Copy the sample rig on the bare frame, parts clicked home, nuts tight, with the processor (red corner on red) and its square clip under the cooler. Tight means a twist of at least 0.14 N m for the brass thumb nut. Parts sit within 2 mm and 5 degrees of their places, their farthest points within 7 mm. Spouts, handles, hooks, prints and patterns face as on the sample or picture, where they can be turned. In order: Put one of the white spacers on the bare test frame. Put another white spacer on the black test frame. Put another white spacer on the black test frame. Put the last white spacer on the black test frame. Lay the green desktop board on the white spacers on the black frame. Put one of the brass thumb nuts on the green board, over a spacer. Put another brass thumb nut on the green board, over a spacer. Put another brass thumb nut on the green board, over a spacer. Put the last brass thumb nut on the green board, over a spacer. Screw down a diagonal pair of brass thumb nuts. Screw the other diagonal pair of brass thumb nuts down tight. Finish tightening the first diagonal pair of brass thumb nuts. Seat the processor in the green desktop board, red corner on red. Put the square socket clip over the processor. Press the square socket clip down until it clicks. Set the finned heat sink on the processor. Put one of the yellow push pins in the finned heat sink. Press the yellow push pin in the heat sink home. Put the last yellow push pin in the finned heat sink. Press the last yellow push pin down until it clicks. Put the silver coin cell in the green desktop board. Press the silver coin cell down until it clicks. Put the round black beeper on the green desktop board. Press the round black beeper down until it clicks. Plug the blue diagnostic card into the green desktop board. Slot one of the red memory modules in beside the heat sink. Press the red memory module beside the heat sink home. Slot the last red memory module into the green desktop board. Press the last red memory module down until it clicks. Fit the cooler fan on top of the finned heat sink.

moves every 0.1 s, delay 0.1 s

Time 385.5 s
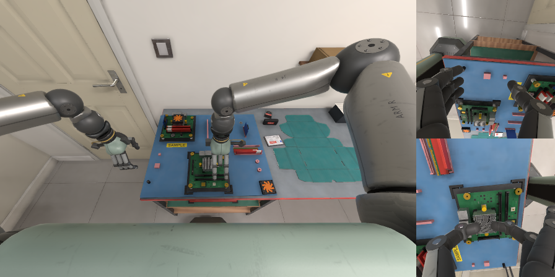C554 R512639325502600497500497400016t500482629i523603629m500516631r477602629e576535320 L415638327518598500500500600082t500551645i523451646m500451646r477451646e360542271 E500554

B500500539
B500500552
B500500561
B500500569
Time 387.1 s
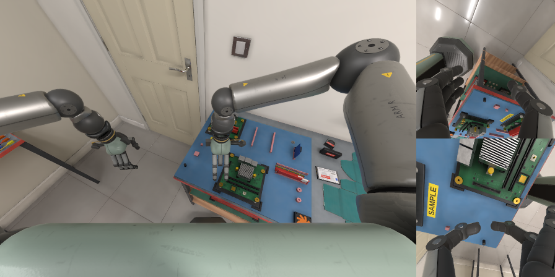C554 R512639325502600497500497400016t500482629i523603629m500516631r477602629e576536320 L415638327518598501500500600082t500551645i523451646m500451646r477451646e360542271 E500554

R515500504500504500500t500495500m500505500
R528501509500508500500m500504500
R539502513500512500500
R550503517500515501500
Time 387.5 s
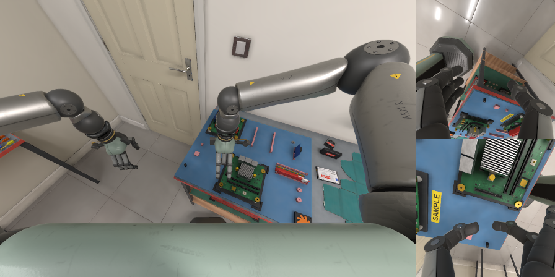C554 R519640328502600496493497400023t500479629i523603629m500520631r477602629e582536319 L415638327518598501499500600082t500551645i523451646m500451646r477451646e361542271 E500554

R558504520501517500500
R562504521501519500500e544502478
R562504521500519500500e540502477
R562504521500519500500e535502477
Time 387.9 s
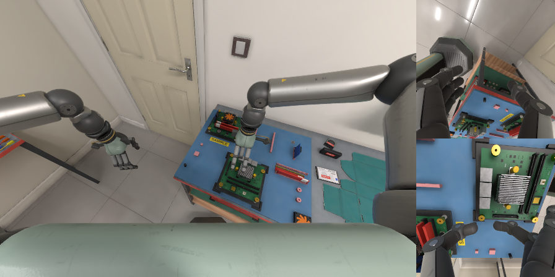C554 R542641336500600497468497405025t500478628i523603629m500520631r477602629e601537310 L415638327518598501500500600082t500551645i523451646m500451646r477451646e360542271 E500554

R562504522500519500500
R562504522500519500500
R563504521500519500500
R563504521501519500500
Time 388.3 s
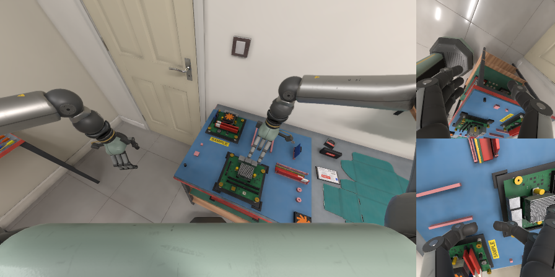C554 R569643345499600496443496418025t500478629i523603629m500520631r477602629e615539300 L415637327518598501499500600082t500551645i523451646m500451646r477451646e360542271 E500554

R562504521501519499500e512505489
R562504522501519499500e505502495
R562504522500519500500
R560504521500519500500
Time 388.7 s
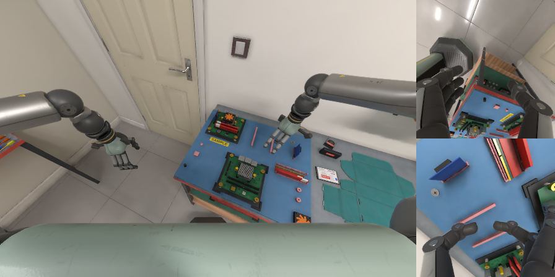C554 R596646355498600497422496438025t500478629i523603629m500520631r477602629e621541295 L415638327517598501499499600082t500551645i523451646m500451646r477451646e360542271 E500554

R560505521501519499500
R551512517501515499500
R539520513501510500500
R520526507501505500500
